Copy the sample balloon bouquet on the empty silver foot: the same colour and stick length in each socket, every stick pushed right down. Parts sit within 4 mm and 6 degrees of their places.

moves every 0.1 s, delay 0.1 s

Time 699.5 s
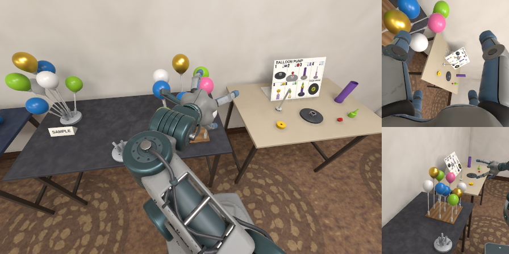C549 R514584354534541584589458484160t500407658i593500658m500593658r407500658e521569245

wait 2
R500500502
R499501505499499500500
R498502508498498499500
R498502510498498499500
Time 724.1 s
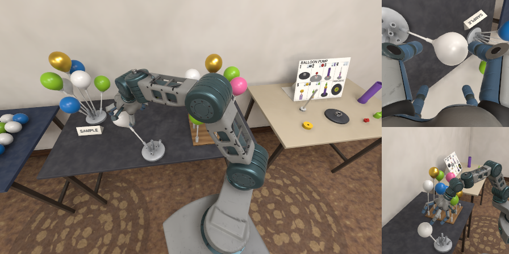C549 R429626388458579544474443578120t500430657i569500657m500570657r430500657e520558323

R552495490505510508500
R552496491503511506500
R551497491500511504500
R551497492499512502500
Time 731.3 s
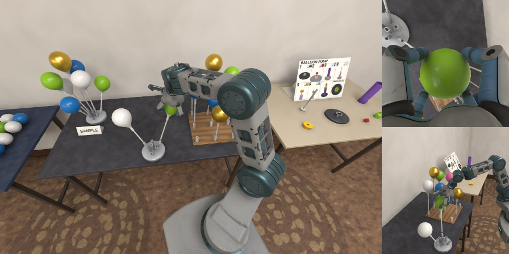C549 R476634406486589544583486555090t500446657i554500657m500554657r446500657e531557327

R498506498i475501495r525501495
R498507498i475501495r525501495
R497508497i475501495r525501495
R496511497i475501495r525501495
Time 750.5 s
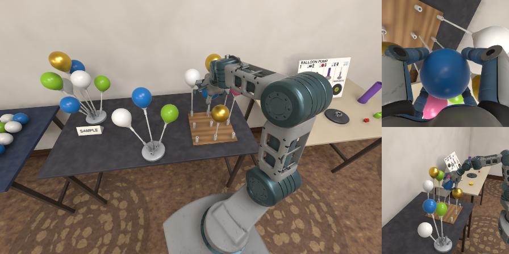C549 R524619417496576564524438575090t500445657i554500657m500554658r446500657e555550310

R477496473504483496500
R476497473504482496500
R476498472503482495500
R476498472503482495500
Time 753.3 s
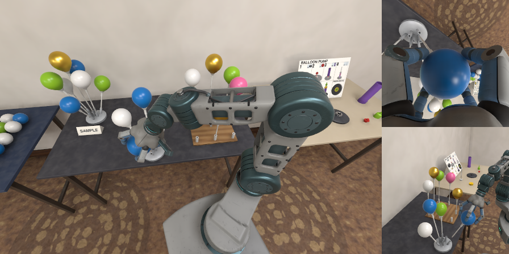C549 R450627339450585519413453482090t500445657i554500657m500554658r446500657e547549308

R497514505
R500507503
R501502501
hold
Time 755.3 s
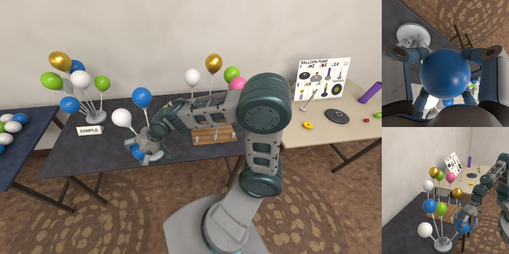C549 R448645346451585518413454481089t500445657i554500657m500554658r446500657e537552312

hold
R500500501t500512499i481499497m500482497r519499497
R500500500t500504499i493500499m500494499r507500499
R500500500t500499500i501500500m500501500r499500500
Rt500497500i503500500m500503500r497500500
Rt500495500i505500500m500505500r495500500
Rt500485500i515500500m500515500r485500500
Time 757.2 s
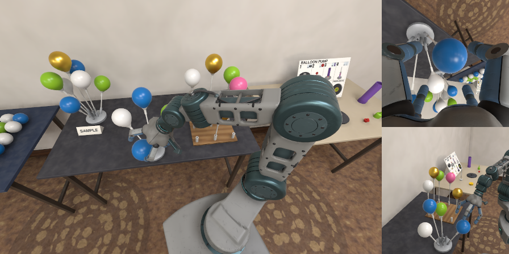C549 R460627346447582523415448492120t500430657i569500658m500569658r431500658e557549302

R521486523498517508500
R521486524497517507500
R521485525497517507500
R521486525497517507500
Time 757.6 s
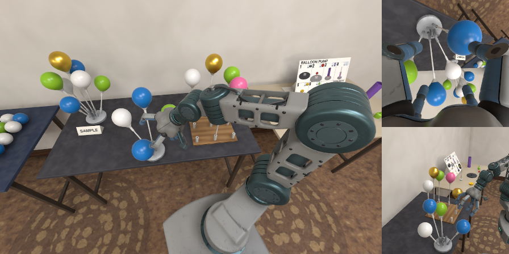C549 R469621356446577533422439515120t500430657i569500658m500569658r431500658e563549297

R521486526497517506500
R522486527497517506500
R522486528497517506500
R522486528497517506500
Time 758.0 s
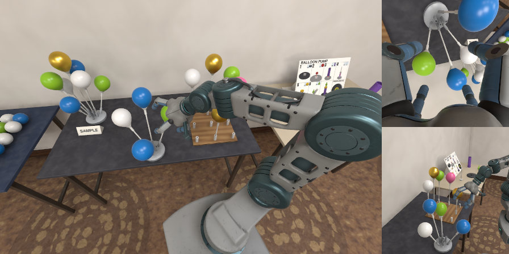C549 R479615368448574543435433536120t500430657i569500658m500569658r431500658e566549294

R522486528496518505500
R522486529496518505500
R522487530497518506500
R523487530497518506500
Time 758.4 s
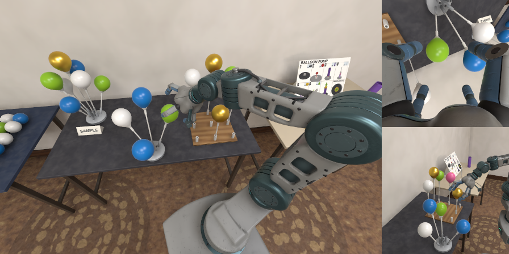C549 R488609380454572552452431555120t500430657i569500658m500569658r431500658e565549294

R523486529497517506500
R522486530497517506500
R522487530497518506500
R522487530498518506500
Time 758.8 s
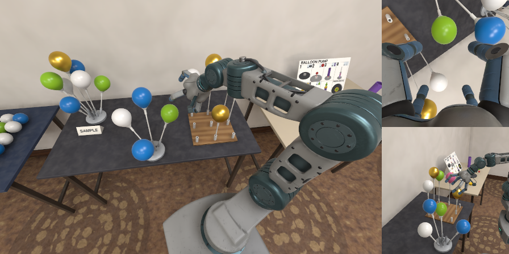C549 R498603393462571559475431568120t500430657i569500658m500569658r431500658e563549296

R523487530498517506500
R523487530498517506500
R522488531498517506500
R522488531499518507500
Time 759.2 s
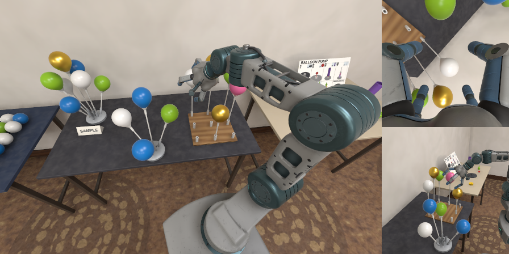C549 R508598406471571565499432574120t500430657i569500658m500569658r431500658e560549301

R522488531500518507500
R522488530500517507500
R522489531500517508500
R522490531501517508500
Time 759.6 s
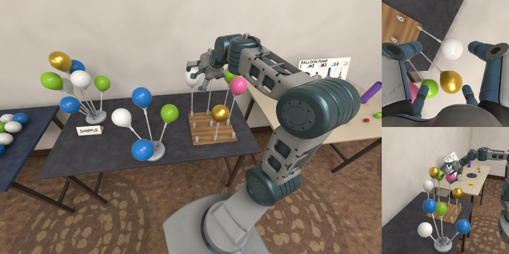C549 R516593418479569569522434572120t500430657i569500658m500569658r431500658e558549307

R521491531502517508500
R520492532502517508500e494506522
R518494532502515507500e494507523
R517497530502513506500e494507522
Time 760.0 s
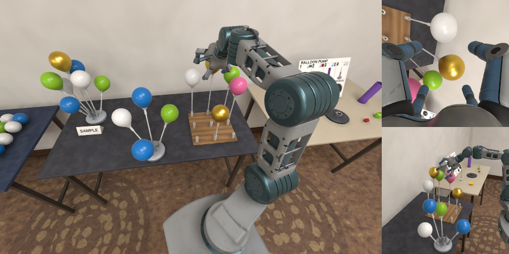C549 R526589433490567574549439562120t500430657i569500658m500569658r431500658e554552318

R512502527502511505500
R508506524502508504500
R504507519502504502500
R502507513
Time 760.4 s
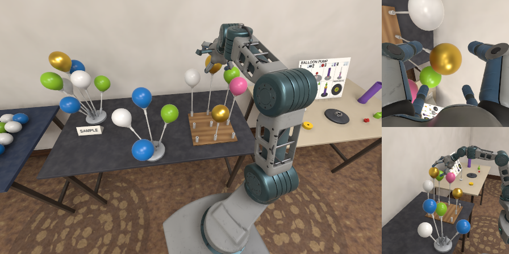C549 R531590444496565576561442553120t500430657i569500658m500569658r431500658e552554326

R501504506501501500500
R500502502
R499500500500500500500
hold
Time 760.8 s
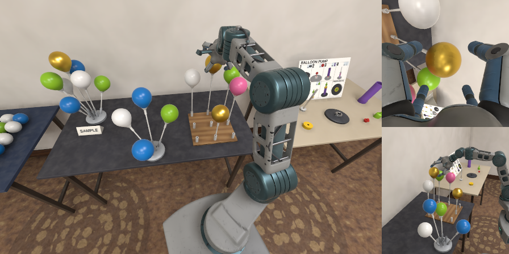C549 R532592447497564577562441552120t500430657i569500658m500569658r431500658e551555327

hold
R500510508
R501519517
R501522523
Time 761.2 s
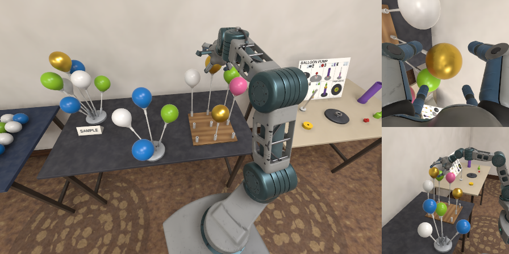C549 R532596450497564576562441552120t500430657i569500658m500569658r431500658e551556331

R500519521t500507500i494500500m500495500r506500500
R500514516t500503500i498500500m500498500r502500500
R499510511t500508500i489500500m500489500r511500500
R499505506t500506500i495500500m500495500r505500500
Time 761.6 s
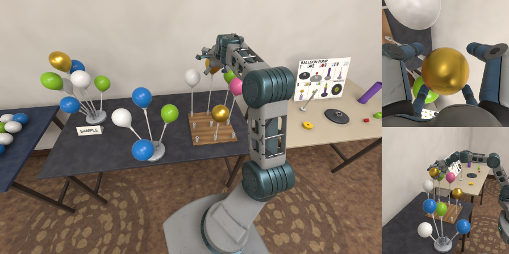C549 R532602457497564576562441552112t500435657i565500658m500566658r435500658e549559337

Ri495500500m500496500r505500500
Ri497500500m500498500r503500500
Rt500508500i487500499m500487499r513500499
Rt500506500i495500500m500495500r506500500
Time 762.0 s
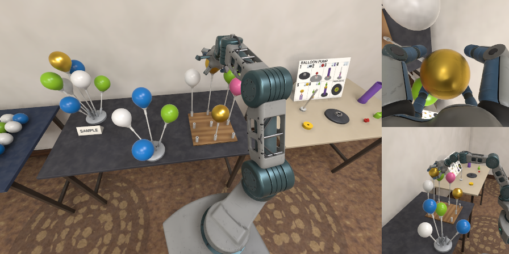C549 R531603458497564577562441552102t500440657i560500658m500561658r440500658e549560338

Rt500512500i488500500m500488500r512500500
Rt500503500i494500500m500495500r506500500
Rt500508499i484500498m500484498r516500498
Rt500514497i475500495m500475495r525500495
Rt500516497i474500494m500474494r526500494
R500499500
R500493500
R500485500
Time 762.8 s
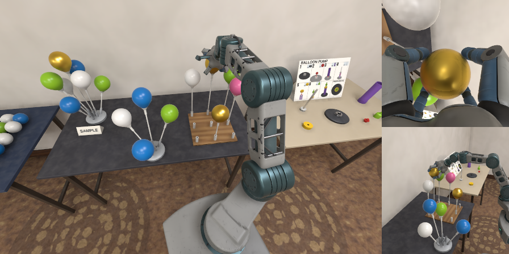C549 R531602458497564577562441552089t500446657i554500658m500554658r446500658e549560338

R500477500
R500472500
R500472500
R500477500
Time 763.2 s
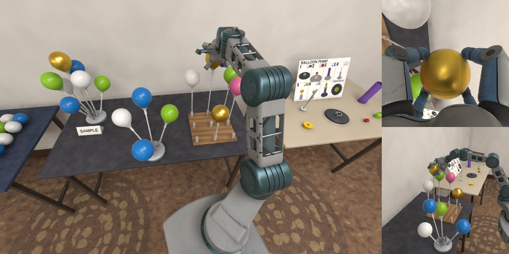C549 R532592458496564577562441552089t500446657i554500658m500554658r446500658e548558338

R500487500
hold
hold
hold
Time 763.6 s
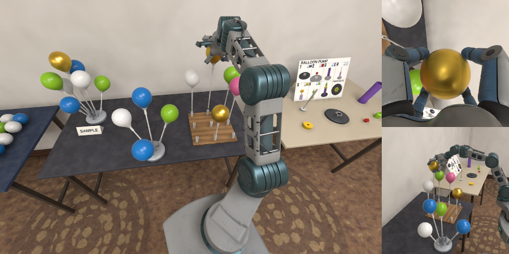C549 R531588458496564577562441552089t500446657i554500658m500554658r446500658e547558338

R498490497500499500500
R494481491499498500500
R488478480499496500500
R481481470498494500500
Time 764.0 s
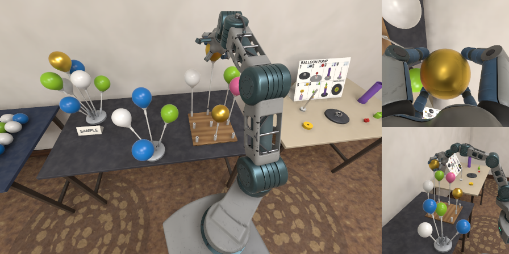C549 R529582454494565576560442554089t500446657i554500658m500554658r446500658e547557336

R476484462497492500500
R473487458497490500500
R472490456497490499500
R471491456497490499500
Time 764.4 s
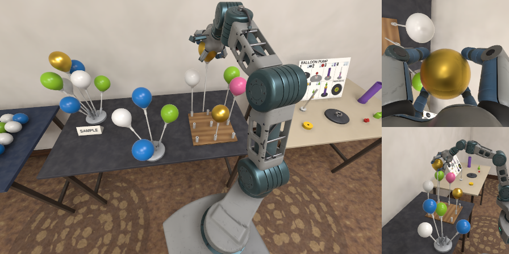C549 R518576436485567572552443564089t500446657i554500658m500554658r446500658e549552323

R469493457497489500500
R469494457496489500500
R469494457496489499500
R467494458497489499500
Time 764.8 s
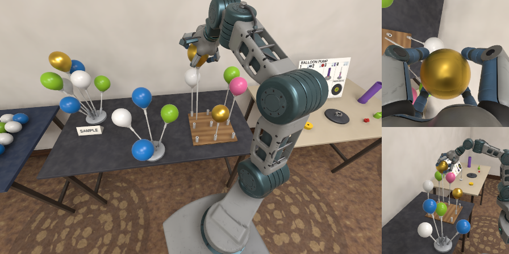C549 R505573418475570567541446573089t500446657i554500658m500554658r446500658e551549313

R465495459497489499500
R465496460497489499500
R462496462497489499500
R460497465497489499500
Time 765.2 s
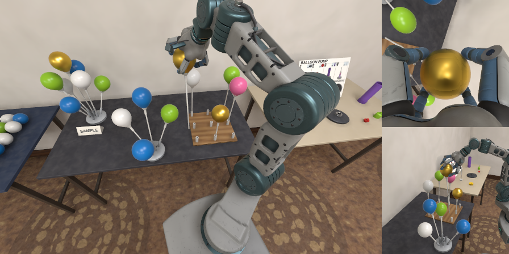C549 R490571401466573560528447580089t500446657i554500658m500554658r446500658e552549308

R458497468498488500500
R456498471499488500500
R453499475500488501500
R450501480501489502500
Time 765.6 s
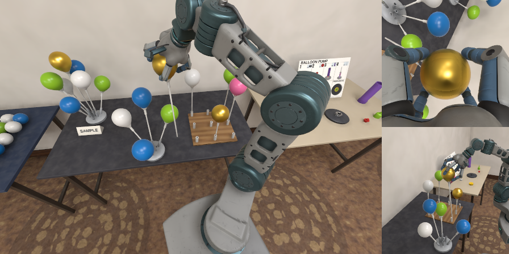C549 R471570388456573552514448584089t500446657i554500658m500554658r446500658e549549309

R450504485502489502500
R450507489503489503500
R455512493503491504500
R462518495503493503500
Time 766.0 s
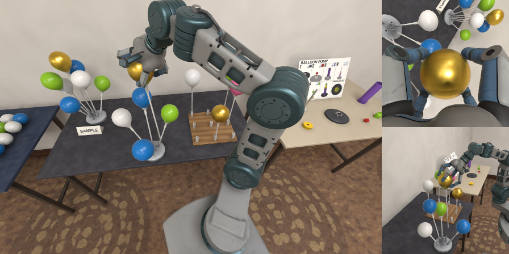C549 R450573383447570548504446584089t500446657i554500658m500554658r446500658e542549313

R475521497502495503500
R486523499502497502500
R496520500
R500515500
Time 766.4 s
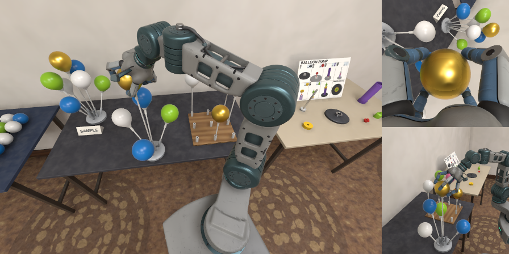C549 R443581382443567547501444583089t500446657i554500658m500554658r446500658e540549314

R500508500
hold
hold
hold
R501503500499500500500
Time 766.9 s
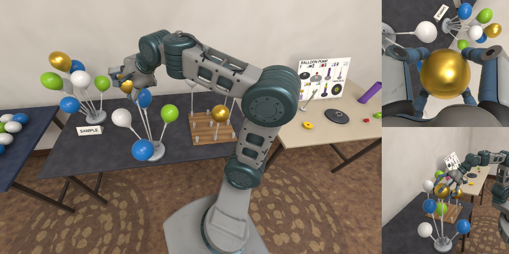C549 R443584382443567547501444583089t500446657i554500658m500554658r446500658e541549314

R501507501i475501495r525501495
R501508501i475501495r525501495
R500506500i475501495r525501495
R500507500i475501494r525501494
